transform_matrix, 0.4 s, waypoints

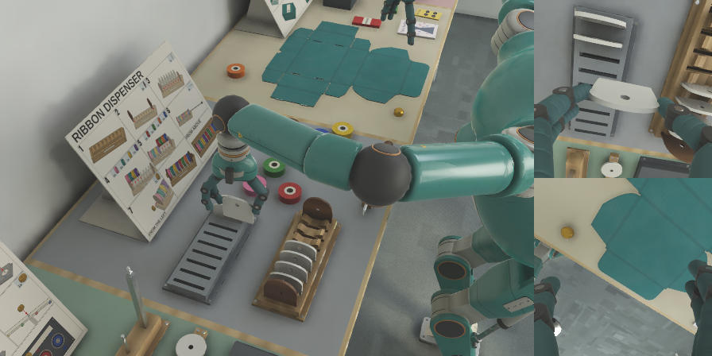R 380 -402 983, 0 1 -100, 57 -82 -1, 126, tips 0 -75 146, 12 74 147, -12 74 147. L 600 334 918, 2 -1 -100, -100 -8 -2, 72, tips 0 42 145, 12 -38 147, -12 -54 147. Base. Camera 284 1079 1750, 23 -69 -68, -95 -31 -1
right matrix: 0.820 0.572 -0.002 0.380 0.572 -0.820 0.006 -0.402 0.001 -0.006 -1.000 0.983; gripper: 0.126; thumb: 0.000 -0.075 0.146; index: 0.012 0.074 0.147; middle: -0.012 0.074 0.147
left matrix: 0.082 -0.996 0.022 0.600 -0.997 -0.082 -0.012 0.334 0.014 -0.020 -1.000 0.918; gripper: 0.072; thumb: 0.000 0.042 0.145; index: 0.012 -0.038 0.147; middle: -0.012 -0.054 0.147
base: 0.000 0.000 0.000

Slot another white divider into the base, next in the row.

right matrix: 0.820 0.572 -0.003 0.379 0.573 -0.820 0.004 -0.401 0.000 -0.005 -1.000 0.983
left matrix: 0.081 -0.996 -0.019 0.476 -0.997 -0.081 -0.006 0.314 0.004 0.019 -1.000 0.907; gripper: 0.057; thumb: 0.000 0.030 0.144; index: 0.012 -0.018 0.144; middle: -0.012 -0.055 0.147
